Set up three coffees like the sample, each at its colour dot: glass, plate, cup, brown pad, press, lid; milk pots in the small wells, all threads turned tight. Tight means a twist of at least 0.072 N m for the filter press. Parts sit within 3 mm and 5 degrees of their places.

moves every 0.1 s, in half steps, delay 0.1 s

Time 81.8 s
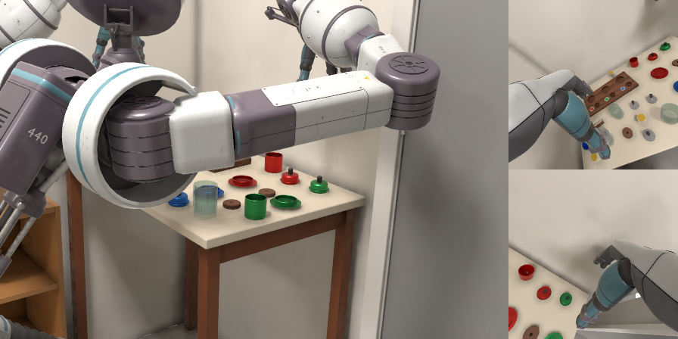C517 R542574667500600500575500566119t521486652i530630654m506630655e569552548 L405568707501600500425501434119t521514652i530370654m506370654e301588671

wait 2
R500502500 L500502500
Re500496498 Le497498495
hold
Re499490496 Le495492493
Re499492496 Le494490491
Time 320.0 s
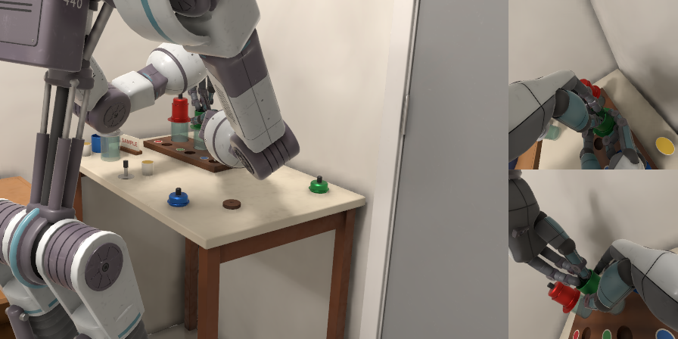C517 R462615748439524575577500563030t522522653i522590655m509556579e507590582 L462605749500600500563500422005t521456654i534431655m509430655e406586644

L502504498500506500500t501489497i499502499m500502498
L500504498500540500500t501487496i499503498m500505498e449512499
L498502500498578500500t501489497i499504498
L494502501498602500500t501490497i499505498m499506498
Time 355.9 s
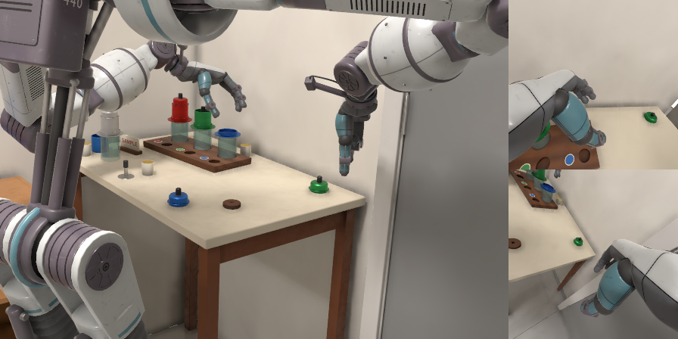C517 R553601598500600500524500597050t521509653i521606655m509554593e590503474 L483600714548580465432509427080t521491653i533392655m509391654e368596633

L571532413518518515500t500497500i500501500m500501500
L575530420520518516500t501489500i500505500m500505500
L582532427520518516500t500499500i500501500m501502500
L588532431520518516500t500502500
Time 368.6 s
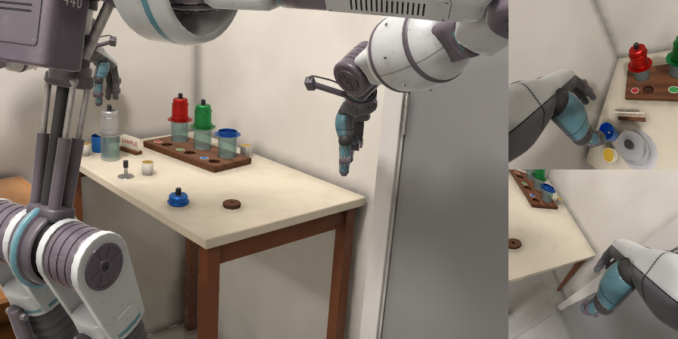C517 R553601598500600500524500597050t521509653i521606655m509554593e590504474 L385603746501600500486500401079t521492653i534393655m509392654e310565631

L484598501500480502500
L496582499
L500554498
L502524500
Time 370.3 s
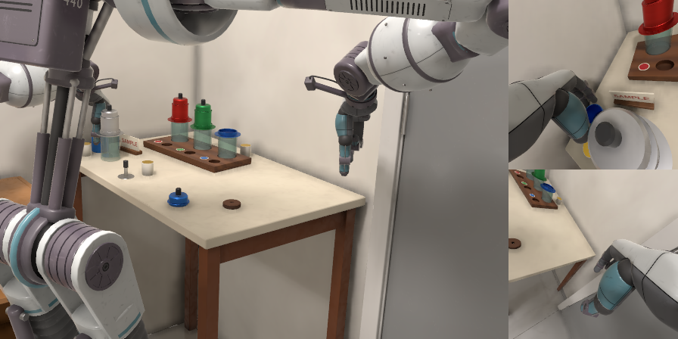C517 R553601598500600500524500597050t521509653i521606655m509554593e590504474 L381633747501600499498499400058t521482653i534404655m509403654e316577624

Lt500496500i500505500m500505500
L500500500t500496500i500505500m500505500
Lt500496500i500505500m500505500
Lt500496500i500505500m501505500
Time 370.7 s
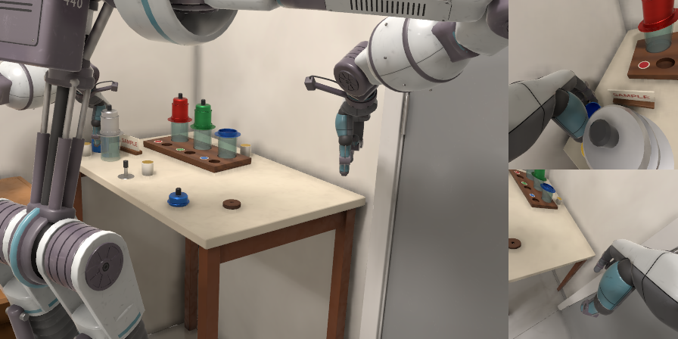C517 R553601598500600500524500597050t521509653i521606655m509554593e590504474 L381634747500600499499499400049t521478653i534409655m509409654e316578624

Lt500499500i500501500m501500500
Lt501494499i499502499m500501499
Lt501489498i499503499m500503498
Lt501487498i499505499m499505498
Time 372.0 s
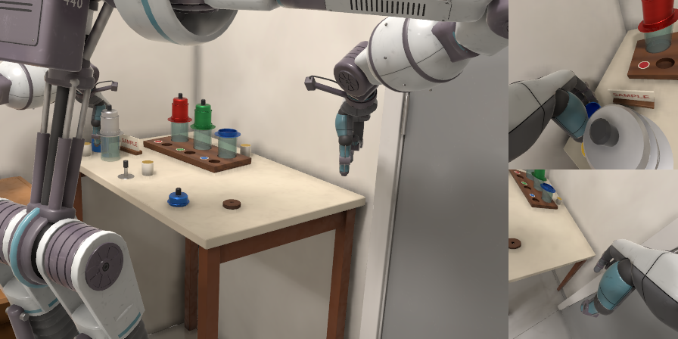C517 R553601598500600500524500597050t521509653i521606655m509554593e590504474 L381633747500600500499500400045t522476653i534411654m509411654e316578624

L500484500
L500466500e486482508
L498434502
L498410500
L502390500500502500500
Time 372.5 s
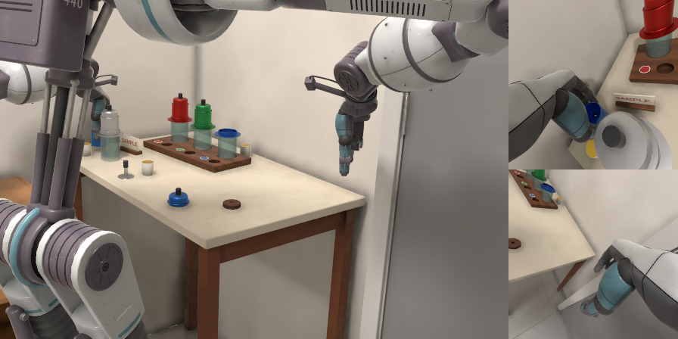C517 R553601598500600500524500597050t521509653i521606655m509554593e590504474 L381627747500600500499500400045t522476653i534411655m509411654e314575625

L506388499500508500500
L519390497500516500500
L536394494498524500500
L561414489498528500500
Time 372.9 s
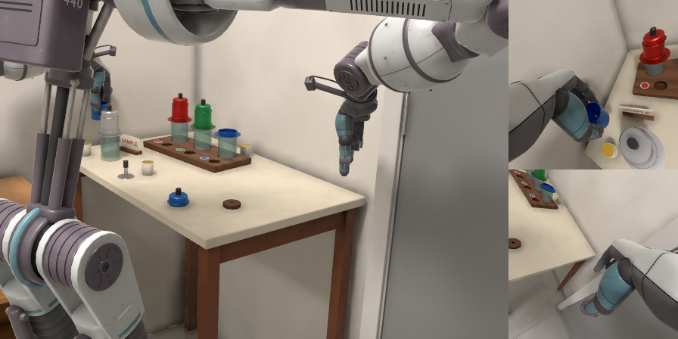C517 R553601598500600500524500597050t521509653i521606655m509554593e590504474 L382605747500600501493501400045t522476653i534411655m509411654e310567629

L584436485500530500500t500488499i500506499
L603464482500530500500
L611482481498530500500
L613496480498530500500
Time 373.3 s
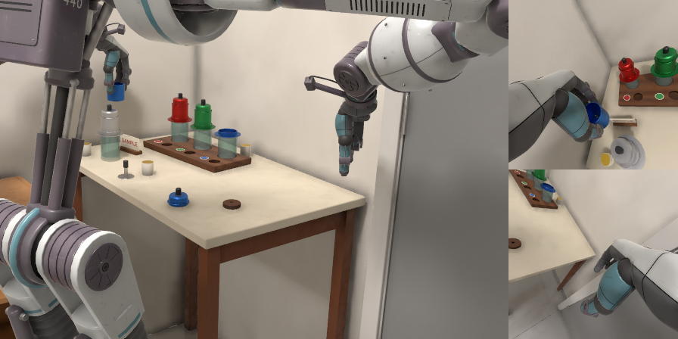C517 R553601598500600500524500597050t521509653i521606655m509554593e590504474 L398591744500600501473500404045t521476653i534411655m509411654e314563636

L613498480500530498500
L614498478500530498500
L611498480500530498500
L612498478500530500500
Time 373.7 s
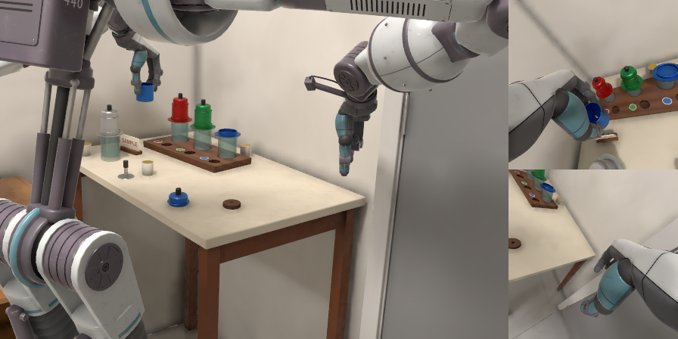C517 R553601598500600500524500597050t521509653i521606655m509554593e590504474 L421590740500600500454500411045t521476653i534411655m509411654e326567643

L613498480500530500500
L613498480500530498500
L613498480498530498500
L612498478498530498500
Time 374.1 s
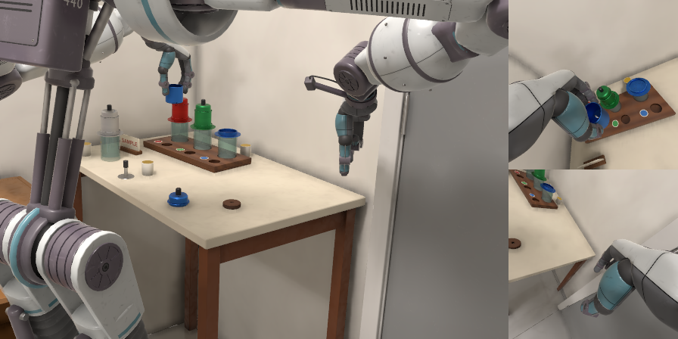C517 R553601598500600500524500597050t521509653i521606655m509554593e590504474 L446590736500600500434500425045t521476653i534411655m509411654e345571651

L611498480500530500500
L611508480500528500500
L609518479500528498500
L593540482500526498500
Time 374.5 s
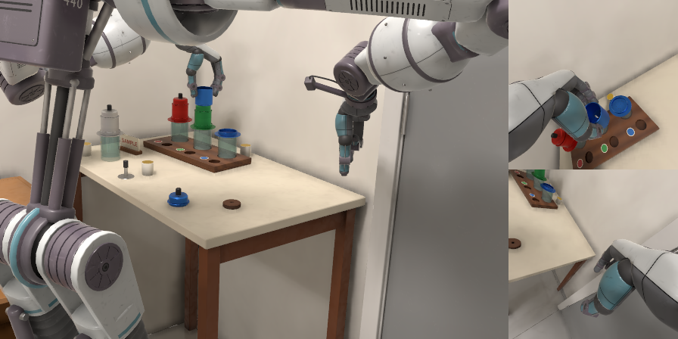C517 R553601598500600500524500597050t521509653i521606655m509554593e590504474 L466590732499600500422499438045t521476653i534411655m509411654e357572655

L572558487500524498500
L540560491
L515544497500506498500
L500522500
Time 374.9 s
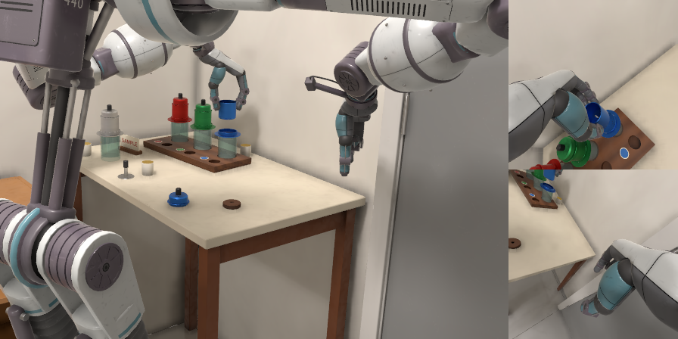C517 R553601598500600500524500597050t521509653i521606655m509554593e590504474 L482601729500600499413499451045t521476653i534411655m509411654e369575655

hold
hold
hold
L500510502500500502500
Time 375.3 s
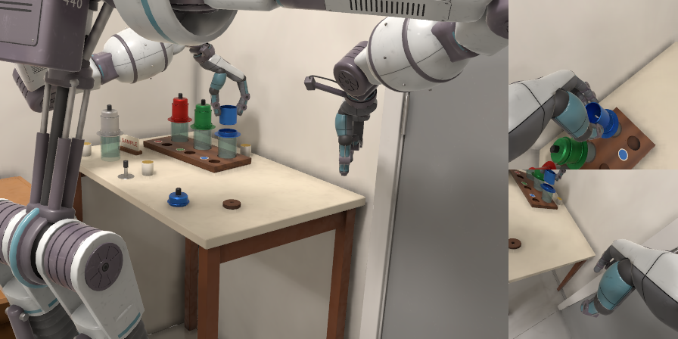C517 R553601598500600500524500597050t521509653i521606655m509554593e590504474 L482603729500600500413500452045t521476653i534411655m509411654e369576655

L500518502
L500524500500500502500
L500522500500500502500
L500516500
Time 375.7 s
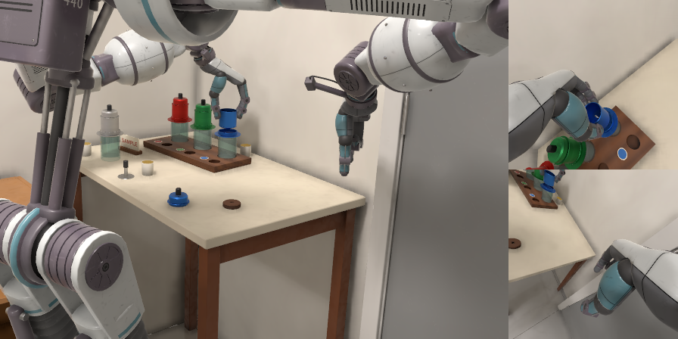C517 R553601598500600500524500597050t521509653i521606655m509554593e590504474 L482606729499600499413499451045t521476653i534411655m509411654e369576654

L500512500
L500512500
L500512500
L500510500
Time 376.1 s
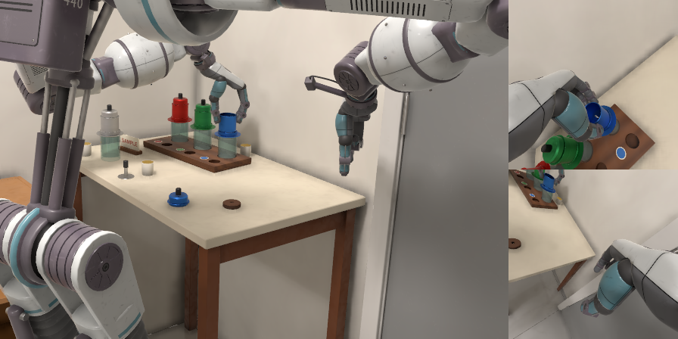C517 R553601598500600500524500597050t521509653i521606655m509554593e590504474 L482609729498600499413498452045t521476653i534411655m509411654e369577654

L500508500
hold
L500502500
hold
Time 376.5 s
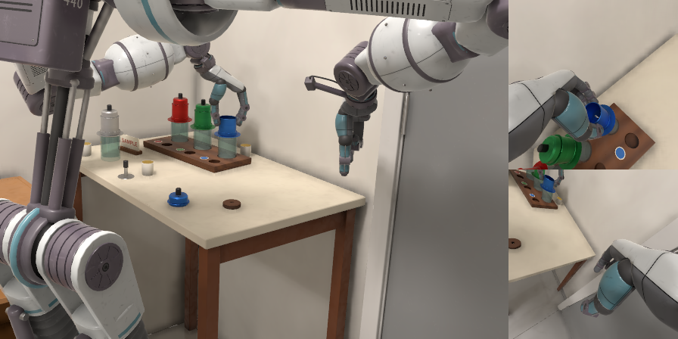C517 R553601598500600500524500597050t521509653i521606655m509554593e590504474 L482611729498600499413498452045t521476653i534411655m509411654e369578653

Lt502488498
hold
L500500500500498500500t501494499i500503499m500503499
Lt499500500i500501500m500501500
L500500500500498500500t499501500i500499500m500499500
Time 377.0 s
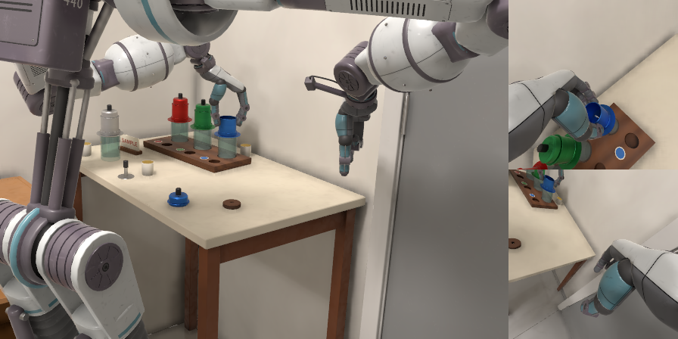C517 R553601598500600500524500597050t521509653i521606655m509554593e590504474 L482611730499600499413498451045t522476653i534411654m509411654e369578653

L500498500
Lt500501500i500499500m500498500
Li500498500
L500498500t500505500i500494500m500494500
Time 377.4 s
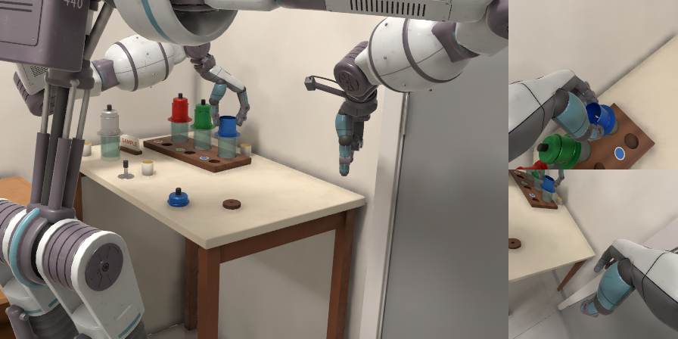C517 R553601598500600500524500597050t521509653i521606655m509554593e590504474 L482611729499600499413498450049t521478654i535409655m509409655e369578653

Lt500507500i499492500m500492500
L500488500t500508500i499490500m500490500
L500476498
L513462482500496500500
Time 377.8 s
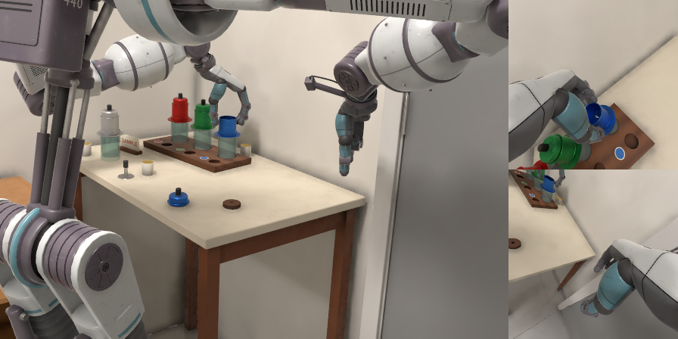C517 R553601598500600500524500597050t521509653i521606655m509554593e590504474 L482610729498600499413498450063t521484654i534401655m509401655e369578653

L533456455500492500500
L553466430500486500500
L564490414500482500500
L568514407500478500500
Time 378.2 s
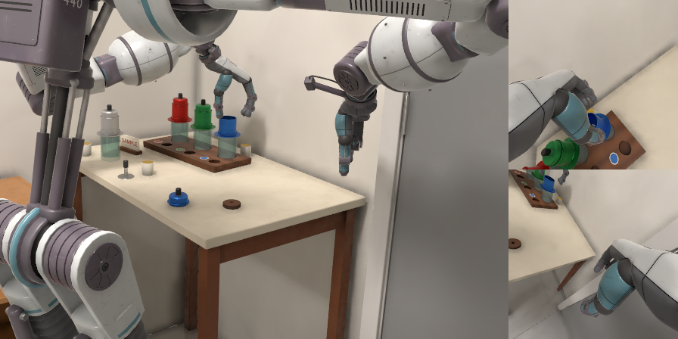C517 R553601598500600500524500597050t521509653i521606655m509554593e590504474 L488602722499600499416499446069t521487654i534397655m509398655e372578653

L568526405500478500500
L560530403500478500500
L547534397500478500500
L530536392502478500500e517544452
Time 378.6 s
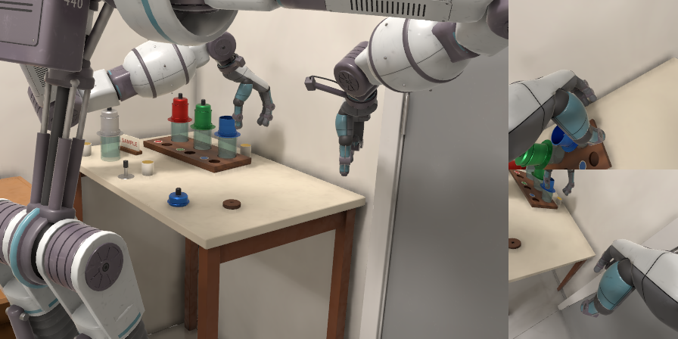C517 R553601598500600500524500597050t521509653i521606655m509554593e590504474 L501606703499600499425499434069t521487654i534397655m509398655e380587646

L516536389502480500500
L502536389500480500500
L490538386500478500500
L480536389500478500500
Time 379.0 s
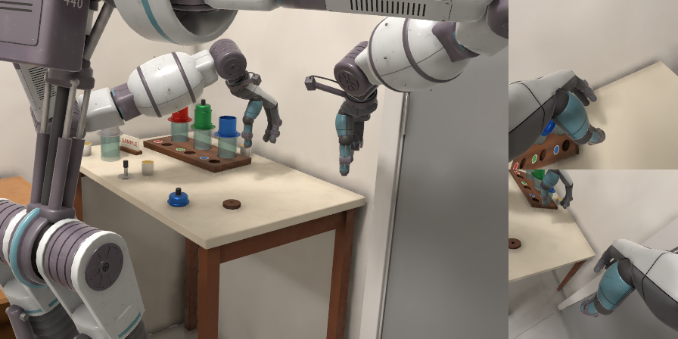C517 R553601598500600500524500597050t521509653i521606655m509554593e590504474 L505613681500600500436500423069t521487654i534397655m509397655e382596635

L473534389500478500500
L467534392500480502500e477540435
L460536393500480502500e473536434
L458534397500478502500e472534432
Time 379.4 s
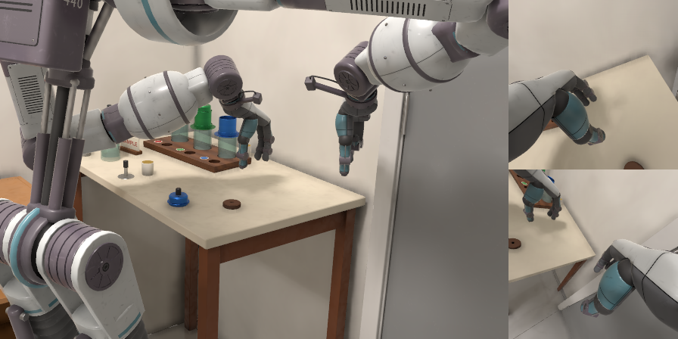C517 R553601598500600500524500597050t521509653i521606655m509554593e590504474 L501621659500600500449500414069t521487654i534397655m509398655e378606621

L455532400500478502500e472532428
L462526416500484502500e477524439
L472520440500488502500e481516458
L483512469e490508478
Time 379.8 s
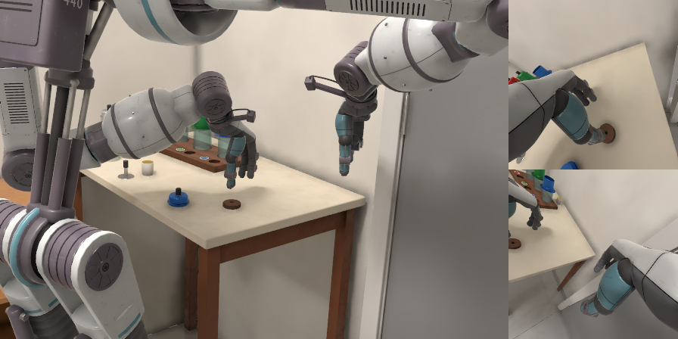C517 R553601598500600500524500597050t521509653i521606655m509554593e590504474 L492627639501600500462501408069t521487654i534397655m509398655e373612607

L492506488
hold
hold
hold
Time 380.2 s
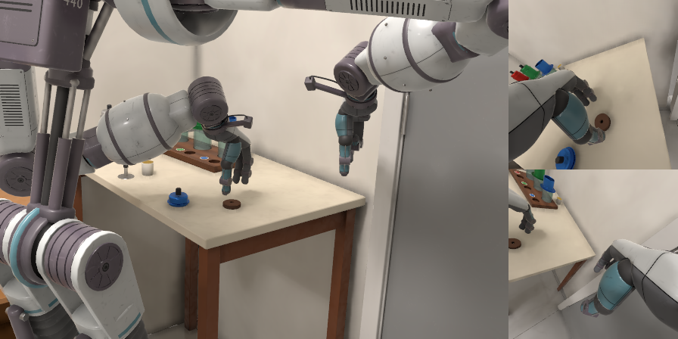C517 R553601598500600500524500597050t521509653i521606655m509554593e590504474 L490628635500600500464500407069t521487654i534397655m509397655e371613604

L498514500t500496500i500502500m500502500
L498528502t500493500i500505500m500505500
L495540503m500505500
L497540504t500495500i500505500m500505500
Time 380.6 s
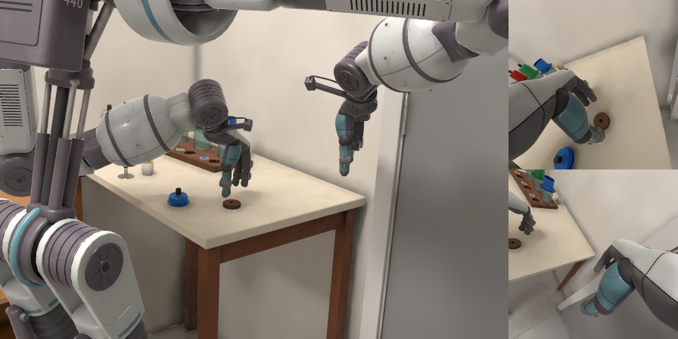C517 R553601598500600500524500597050t521509653i521606655m509554593e590504474 L490632635500600500464500407062t521483654i534400655m509401655e370613603

L498538500t500496500i500505500m500505500
L500532498t500496500i500505500m500505500
L500522500i500505500m500505500
L500516500t500496500i500505500m500505500
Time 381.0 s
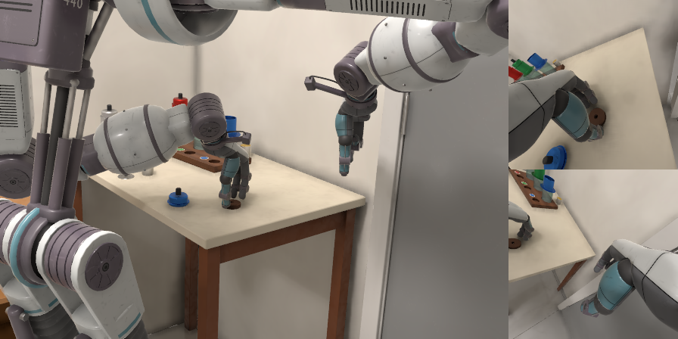C517 R553601598500600500524500597050t521509653i521606655m509554593e590504474 L489638635500600500464500407052t521478654i534406655m509406655e368613601

Lt500496500i500505500m500505500
L500506500t500495500i500505500m500505500
Lt500494500i500505500m500505500
Li500505500m500505500
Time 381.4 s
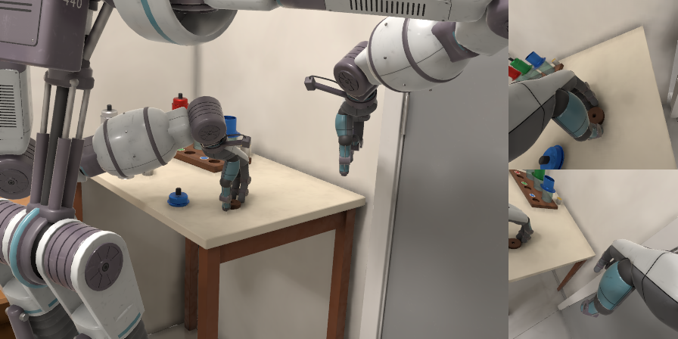C517 R553601598500600500524500597050t521509653i521606655m509554593e590504474 L489640635500600500464500407044t521476654i534411655m509412655e368613601

Lt500493499i500505500m500505500
Lt500496499i500506500m500502500
Lt500497500i500506500m500500499
Lt501495499i500501499m500502499
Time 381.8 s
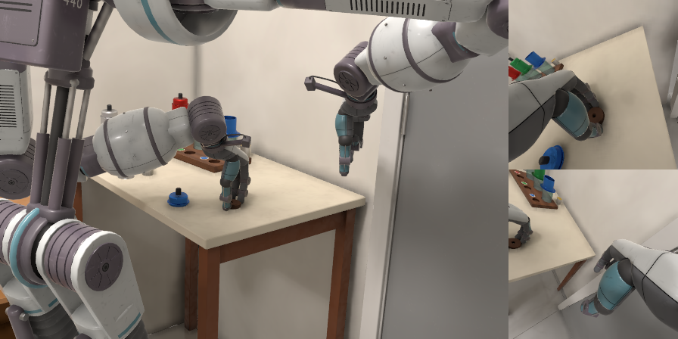C517 R553601598500600500524500597050t521509653i521606655m509554593e590504474 L490640635500600500464500407038t521475654i534416655m509416655e368613601

L498506500500500500500t501491499i500502499m500504499
L498502500e497498506
L500492500e501498508
L500480500e504498509
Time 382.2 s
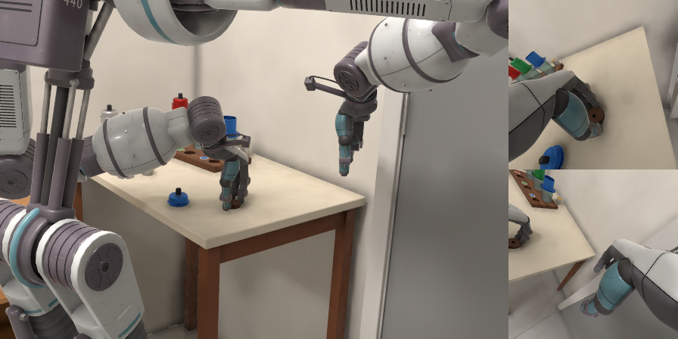C517 R553601598500600500524500597050t521509653i521606655m509554593e590504474 L489640635500600500464500407037t521474654i534416655m509416655e367613601

L500468500t500494499m500503499e509498508
L500472500
L502484500
hold
